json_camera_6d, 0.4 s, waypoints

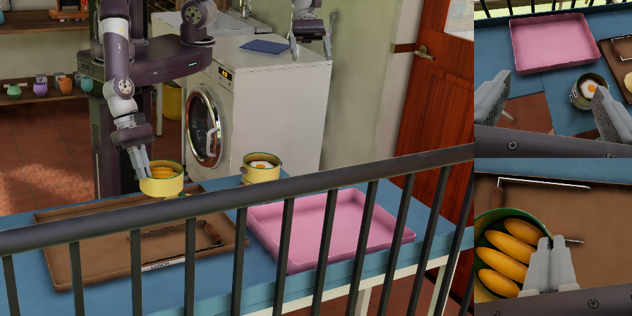R -240 40 1438, 28 96 5, -73 24 -63, 5. L 230 -316 1730, 6 91 -41, -100 3 -7, 94. Base. Camera 851, 6 -90 -43
{"right": {"position": [-0.240, 0.040, 1.438], "rotation": [0.620, -0.145, -0.771, -0.733, 0.244, -0.635], "gripper": 0.005}, "left": {"position": [0.230, -0.316, 1.730], "rotation": [0.048, -0.412, -0.910, -0.997, 0.035, -0.069], "gripper": 0.094}, "base": [0.000, 0.000, 0.000]}

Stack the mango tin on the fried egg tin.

{"right": {"position": [-0.128, -0.015, 1.522], "rotation": [0.723, -0.187, -0.666, -0.602, 0.305, -0.738], "gripper": 0.000}, "left": {"position": [0.231, -0.316, 1.730], "rotation": [0.048, -0.412, -0.910, -0.997, 0.035, -0.069], "gripper": 0.094}, "base": [0.000, 0.000, 0.000]}
